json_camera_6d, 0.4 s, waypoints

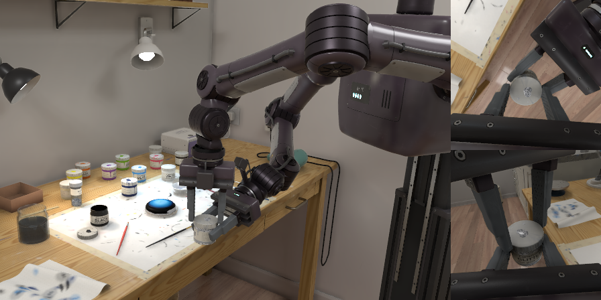R -43 173 991, -69 48 -55, -70 -24 67, 46. L -41 142 981, -4 96 28, 99 7 -8, 51. Camera 576, 5 -96 -28
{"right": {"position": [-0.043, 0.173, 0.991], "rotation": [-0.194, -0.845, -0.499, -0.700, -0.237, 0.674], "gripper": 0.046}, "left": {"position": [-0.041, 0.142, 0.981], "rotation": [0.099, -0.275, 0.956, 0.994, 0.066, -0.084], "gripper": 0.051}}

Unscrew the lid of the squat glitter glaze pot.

{"right": {"position": [-0.042, 0.173, 0.991], "rotation": [-0.199, -0.845, -0.496, -0.700, -0.231, 0.675], "gripper": 0.062}, "left": {"position": [-0.042, 0.142, 0.981], "rotation": [0.099, -0.275, 0.956, 0.994, 0.073, -0.082], "gripper": 0.041}}
